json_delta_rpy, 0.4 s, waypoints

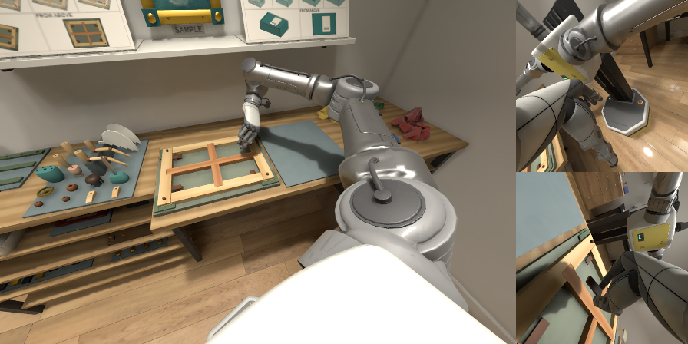R 593 -342 93, 19 56 -81, -95 33 1, 5, tips 16 36 134, 17 66 135, 7 48 68, -11 47 60. L 306 361 218, 0 0 -100, 71 71 0, 104, tips 9 10 133, 25 -112 135, 6 -113 135, -11 -113 131. Base. Head -38 46. Camera 117 -50 503, 54 -43 -72, -62 -78 0

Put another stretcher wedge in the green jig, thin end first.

{"right": {"position": {"x": 65.8, "y": -22.3, "z": -35.0}, "rotation": {"roll": -0.2, "pitch": 0.7, "yaw": 6.2}, "grip": 0.00, "thumb": {"thumb_x": 1.3, "thumb_y": 15.4, "thumb_z": -5.1}, "index": {"index_x": 2.0, "index_y": -15.3, "index_z": -5.5}, "middle": {"middle_x": 0.0, "middle_y": -0.4, "middle_z": 0.5}, "ring": {"ring_x": 0.0, "ring_y": -0.7, "ring_z": 0.4}}, "left": {"position": {"x": 0.3, "y": 0.3, "z": -0.3}, "rotation": {"roll": -0.1, "pitch": 0.0, "yaw": 0.0}}, "base": {"forward": 0.0, "left": 0.1, "turn_left": 0.0}}
